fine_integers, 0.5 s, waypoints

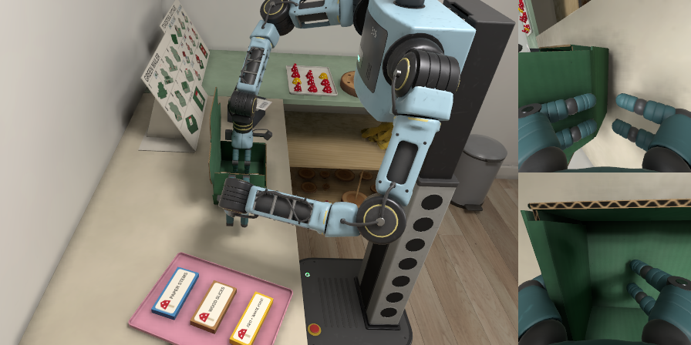R 413 -138 775, 0 -7 -100, 1 100 -7, 65, tips 19 -41 126, 19 40 126, -19 39 126, -19 -40 126. L 416 108 819, -1 -72 -70, 1 70 -72, 21, tips 19 20 108, 19 -17 107, -19 -17 107, -19 17 107. Base. Camera 403 960 1558, -3 -80 -60, -100 1 5
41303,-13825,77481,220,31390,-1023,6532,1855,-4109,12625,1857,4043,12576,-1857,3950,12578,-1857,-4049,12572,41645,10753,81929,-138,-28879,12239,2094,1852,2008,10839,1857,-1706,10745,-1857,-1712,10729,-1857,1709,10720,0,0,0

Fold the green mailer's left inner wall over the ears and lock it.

41194,-13847,76860,186,31384,-1303,6735,1955,-4008,12527,1857,4355,12661,-1857,4499,12614,-1857,-3945,12522,41683,4287,81868,-137,-29225,11333,3561,1852,2526,10943,1857,-3180,11074,-1857,-2434,10928,-1857,2430,10919,2,11,0
